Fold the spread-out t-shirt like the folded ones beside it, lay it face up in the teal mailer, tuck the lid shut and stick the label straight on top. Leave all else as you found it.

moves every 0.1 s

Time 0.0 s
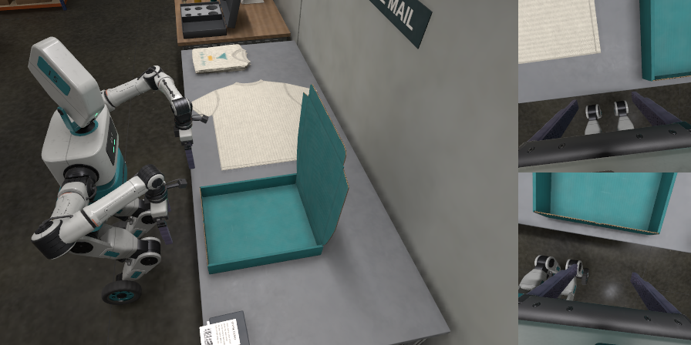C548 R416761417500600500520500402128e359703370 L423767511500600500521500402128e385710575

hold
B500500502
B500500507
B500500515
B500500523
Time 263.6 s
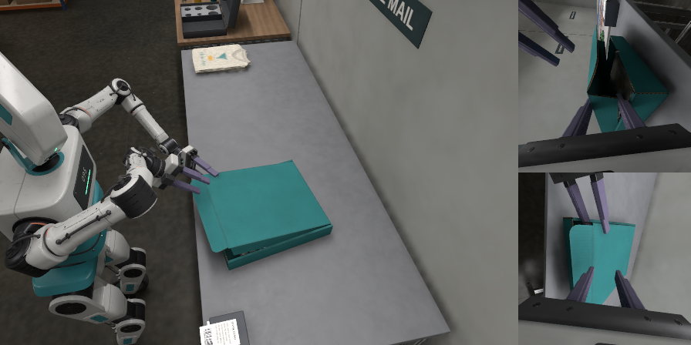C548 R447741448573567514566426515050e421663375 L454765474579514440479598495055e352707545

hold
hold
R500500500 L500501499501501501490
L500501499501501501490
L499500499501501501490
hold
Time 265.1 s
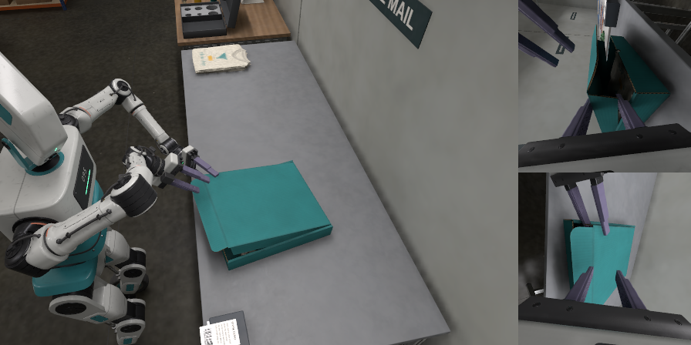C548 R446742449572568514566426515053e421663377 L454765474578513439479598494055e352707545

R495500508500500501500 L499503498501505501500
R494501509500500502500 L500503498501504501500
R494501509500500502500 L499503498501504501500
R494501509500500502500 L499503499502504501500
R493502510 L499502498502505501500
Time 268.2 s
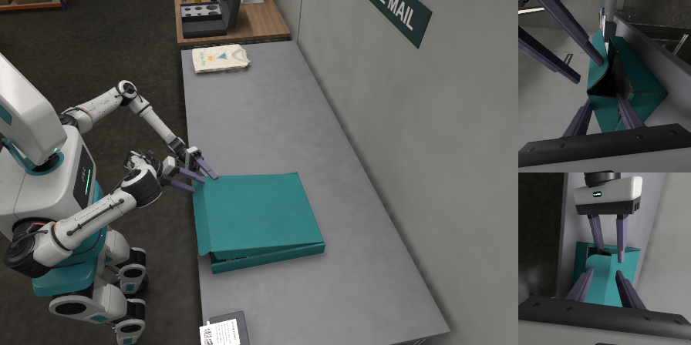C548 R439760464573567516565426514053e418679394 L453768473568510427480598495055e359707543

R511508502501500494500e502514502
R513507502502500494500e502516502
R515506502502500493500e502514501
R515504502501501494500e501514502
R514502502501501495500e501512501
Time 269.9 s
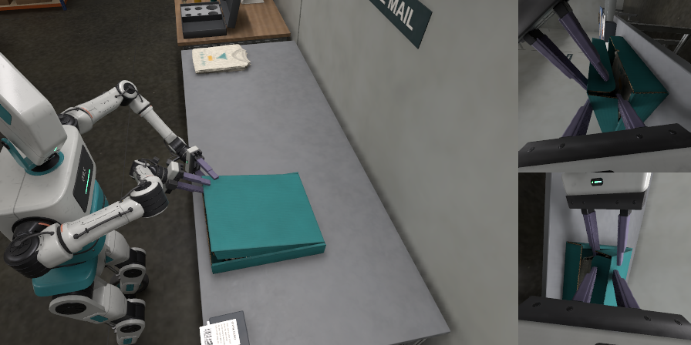C548 R445764466581556518555417512038e421691394 L453768473568510427480598496055e360707542

R510502500500501497490e502509497
R511502500500500498490e503511496
R511504500500500499493e504511496
Re503508495
R509504499
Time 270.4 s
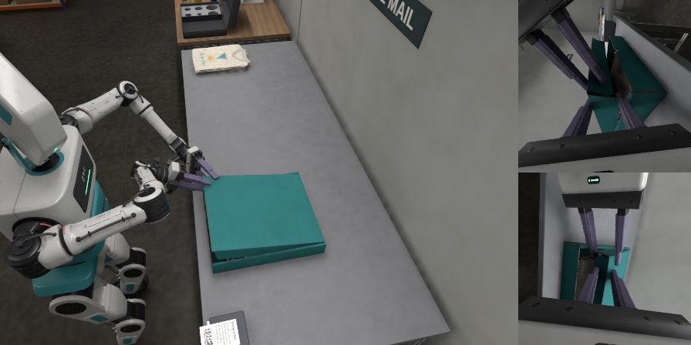C548 R447764466582554518553416511029e421696393 L454769473568510427481598496055e360708542

R509504499e502506496
Re502507496
Le497496502
hold
R508505499499501501496
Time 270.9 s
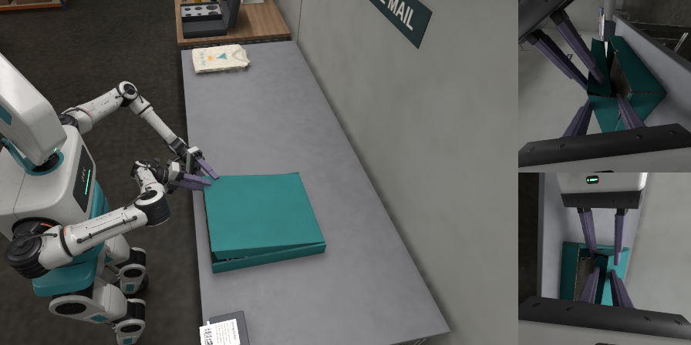C548 R447763466582553519552416511026e422698392 L454769473568510427481598496055e359708542

R508505499499501501509
hold
hold
hold
hold
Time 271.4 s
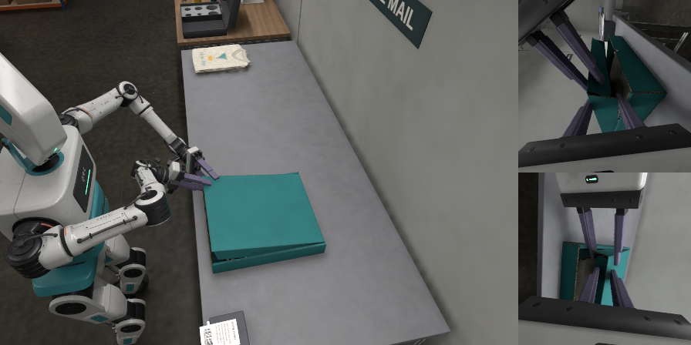C548 R447764466582554518553416511026e422698392 L454769473568510427481598496055e359708542

R500500500500500500500 L500500500500500500500
hold
hold
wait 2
L500500500501500500512
hold
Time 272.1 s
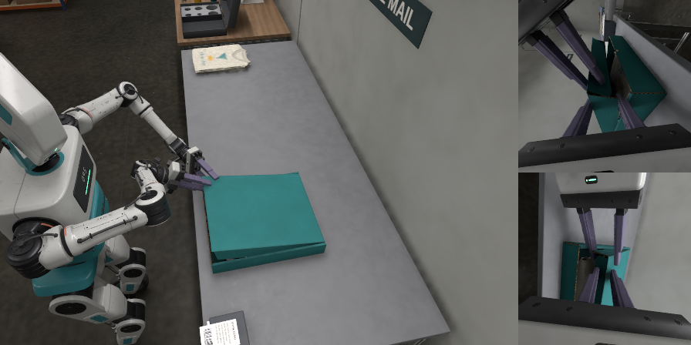C548 R447764466582554518553416511026e422698392 L453769473568510427481598495055e359708542

R501499500
L500501500
L500503500500500501500
R501499500
L500502500
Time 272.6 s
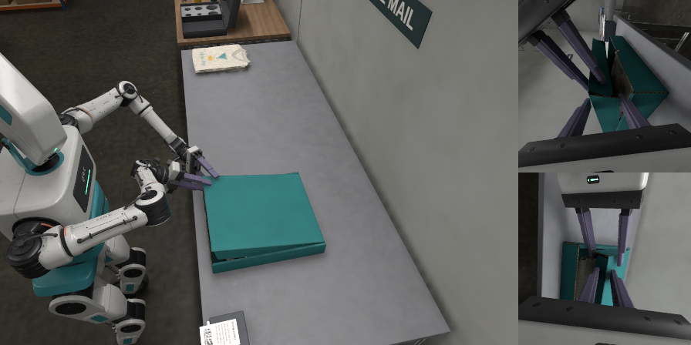C548 R447763466582554518553416511026e422697392 L454768473568510427481598496066e359708542

R501498500 L500501500
hold
R502499500 L501500501
R502499500
hold
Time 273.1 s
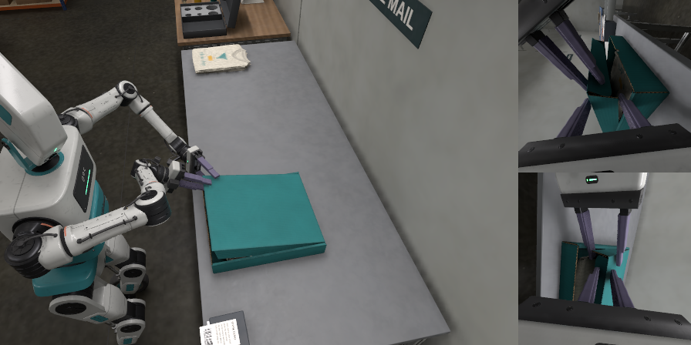C548 R447762466582554518553416511026e422697392 L454768474568510427481598496066e359708543

L500500500
hold
hold
L497499503
L494498507
L490497511
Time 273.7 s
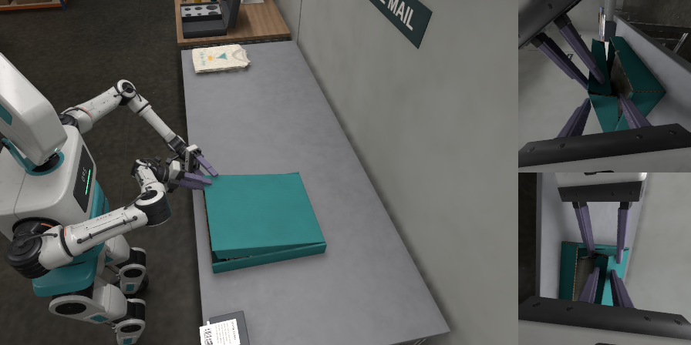C548 R448762466582554518553416511026e422697392 L452767476568510427481598496067e358707543

L487497514
L486497515
L486498515
L487498517
L487498517
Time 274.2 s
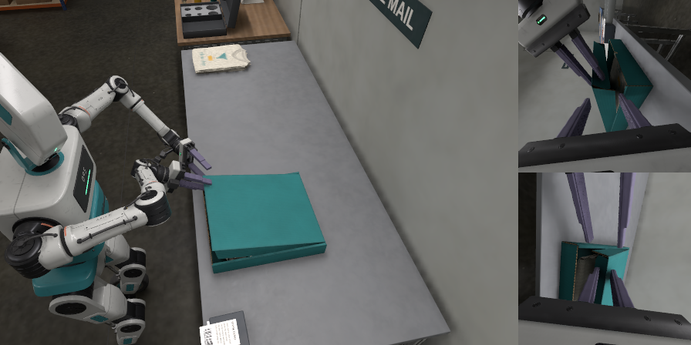C548 R448762466582554518553416511026e422697392 L444766484568510427481598496067e350704546

L488498517
L489499517e486501503
L492499514e488503502
L494500510
L497500505
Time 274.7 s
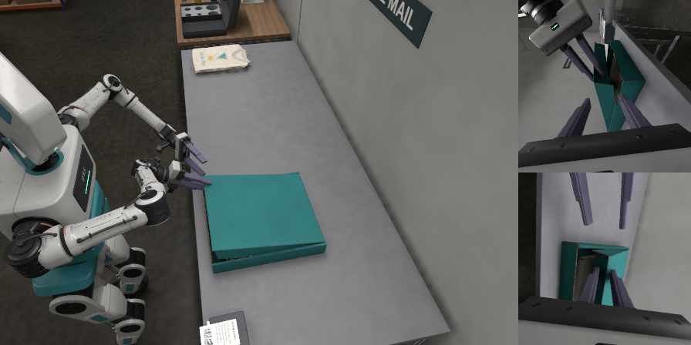C548 R448762466582554518553416511026e422697392 L439765492568510427481598496067e343704548

hold
hold
R500502500
R499504500500500499500
R499506500500500498500
R499507500500500498500
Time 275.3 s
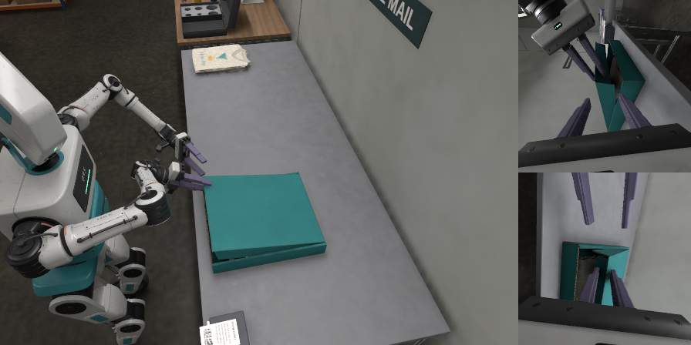C548 R447764466583553518551415511026e422698392 L439766492568510427481598496067e343704548

R499508500500500498500
R499508500501500498500
R499509500501499497500
R499509500e498512502
R499508500500500498500e498515501
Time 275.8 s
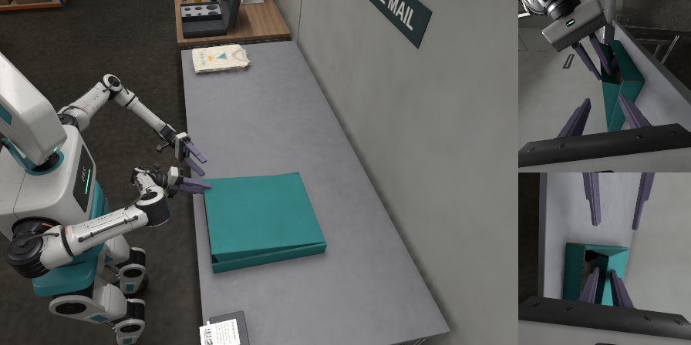C548 R447768466585548519547413510027e420702394 L439765492568510427481598496067e343704548

R499508500500500498500e498515500
R499508500500500498500e498513500
R499508500500500498500e498514499
R499507500500500498500e498513499
R500504500e499510498
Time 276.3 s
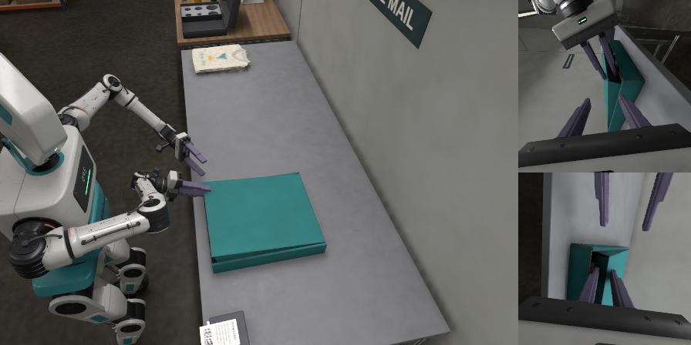C548 R446772466587545519544411509027e419710393 L440766492568510427481598496067e343704548

R500502500
hold
hold
R500501500500500502500
R499501500499500504500
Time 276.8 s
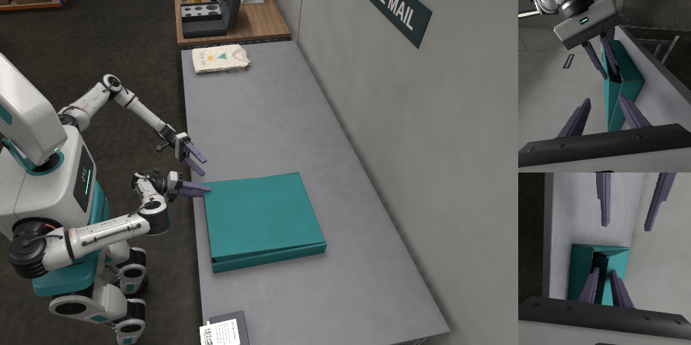C548 R446773466587546519545411509027e419711393 L439765492568510427481598496067e343704548

R499500500498500506500
R499500500498500508500
R499500500498499510500
R499500500498499511503
R499500500498500511500
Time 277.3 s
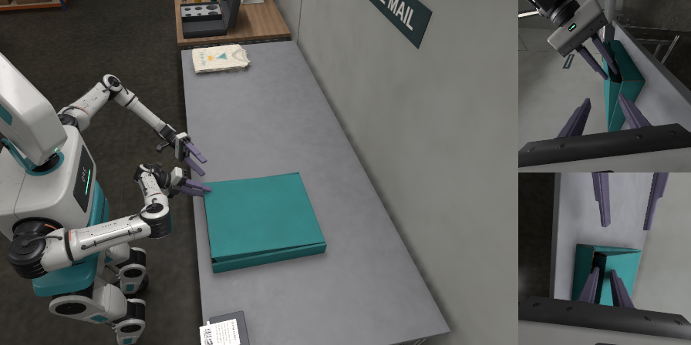C548 R446773466577562517560421513026e422709389 L439765492568510427481598496067e343704548

R499500500497500510500
R499500500497500510500
R500500499498500511504
R499500499498500510500
R498500499498500510504
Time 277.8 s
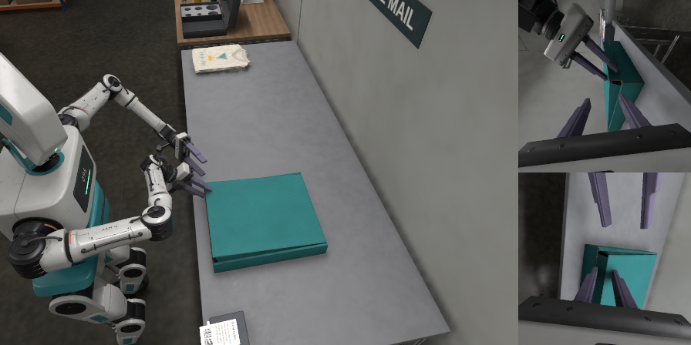C548 R445773466563577514575436516038e424708386 L440766492568510427481598496067e343704548

R498501499497500509500
R498501500498500509505
R497501500498500508500
R497501499498500507505
R496501499499500507500
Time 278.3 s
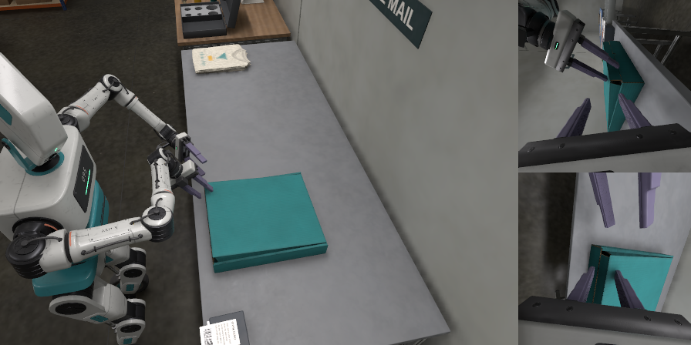C548 R443773465550586511584449518048e424707385 L439766492568510427481598496067e343704548

R496501500499500506505
R497501500499500505500
R498501500499500503500
R498501499
R499501499500500501500
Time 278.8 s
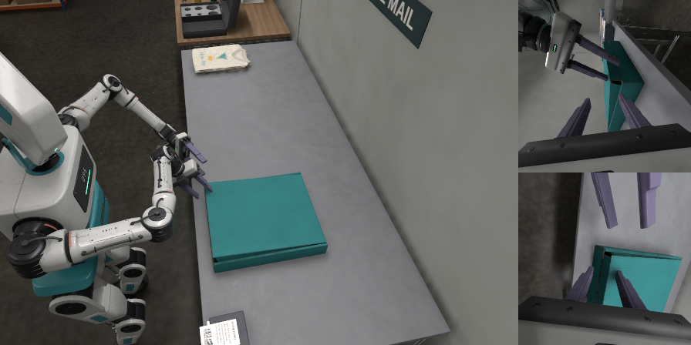C548 R442774465544589510587455519053e424707385 L439766492568510427481598496067e343704548

hold
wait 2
R500502500
R500504500
R500506500
R500507500e500499500
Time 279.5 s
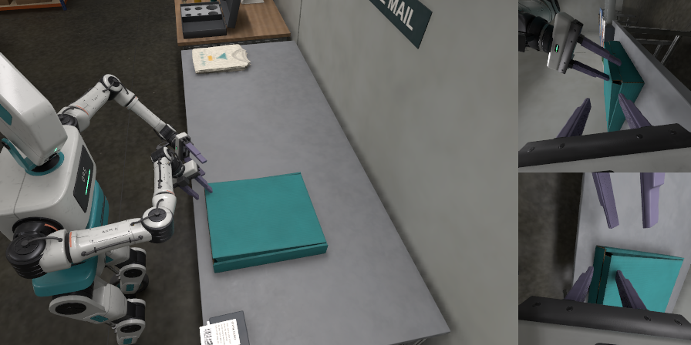C548 R442775465544589510587455519053e424708385 L439766492568510427481598496067e343704548

R500508500
R500508500
R500509500
R500508500
R500508500
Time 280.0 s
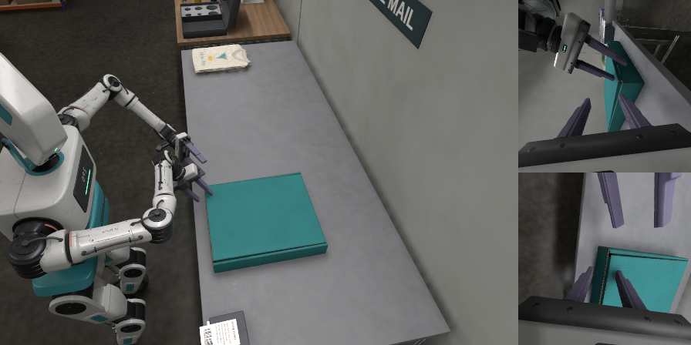C548 R442779465544589510587455518053e424709385 L439766492568510427481598496067e343704548

R500508500
R500507500
R500505500
hold
hold
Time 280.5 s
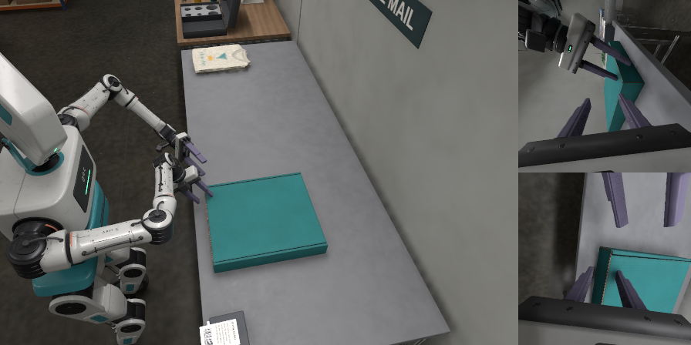C548 R442782465544589510587455518053e424711385 L439765492568510427481598496067e343704548

hold
R500502500
R500503500
R500503500
R500503500
R500503500
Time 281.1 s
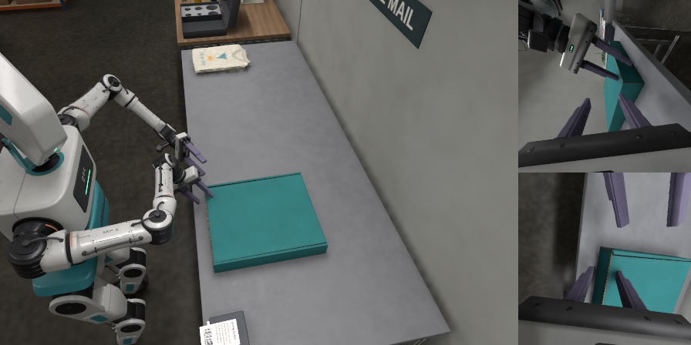C548 R442783465544589510587455518053e424711385 L439765492568510427481598496067e343704548

R500504500
hold
hold
R499496499
R498489498500500501486
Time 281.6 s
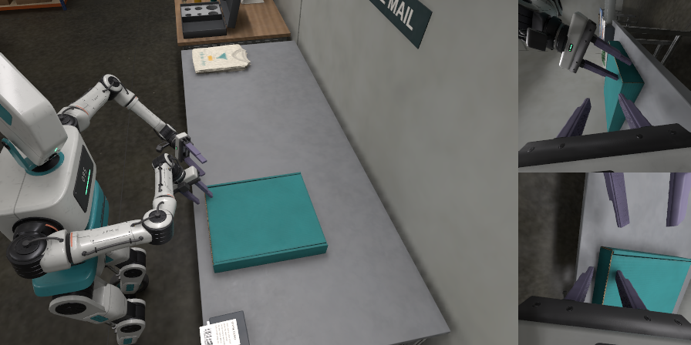C548 R441782465544589510587455519053e424711385 L440766492568510427481598496067e343704548

R499482497500500499500
R500480493500500496500
R502481485502500493500
R506483475502500490500
R509486466502500489500
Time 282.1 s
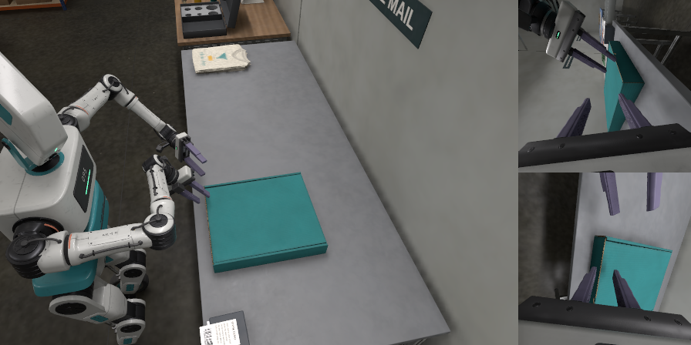C548 R443772456555583512581444517040e427706378 L439765492568510427481598496067e343704548

R511488459502500488500e511490465
R512490454502500488500e510490460
R512491452502500488500e508492457
R512493452502500489500e504495459
R512495454502500489490e502495459
